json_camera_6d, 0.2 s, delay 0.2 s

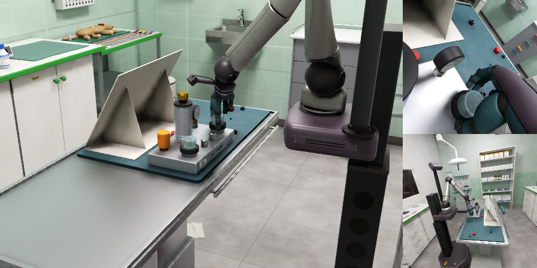R 52 -39 1572, 0 93 37, -7 -36 93, 61, tips 15 8 124, 24 85 125, 6 84 125, -10 39 65, -22 40 59. Base. Camera 635, 0 -93 -37
{"arm": {"position": [0.052, -0.039, 1.572], "rotation": [-0.998, 0.020, -0.063, -0.066, -0.365, 0.929], "gripper": 0.061, "thumb": [0.015, 0.008, 0.124], "index": [0.024, 0.085, 0.125], "middle": [0.006, 0.084, 0.125], "ring": [-0.010, 0.039, 0.065], "little": [-0.022, 0.040, 0.059]}, "base": [0.000, 0.000, 0.000]}

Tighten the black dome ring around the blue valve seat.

{"arm": {"position": [0.054, -0.038, 1.571], "rotation": [-0.501, 0.318, -0.805, -0.865, -0.188, 0.465], "gripper": 0.060, "thumb": [0.015, 0.010, 0.124], "index": [0.024, 0.084, 0.125], "middle": [0.006, 0.084, 0.125], "ring": [-0.010, 0.040, 0.066], "little": [-0.021, 0.039, 0.060]}, "base": [0.000, 0.000, 0.000]}
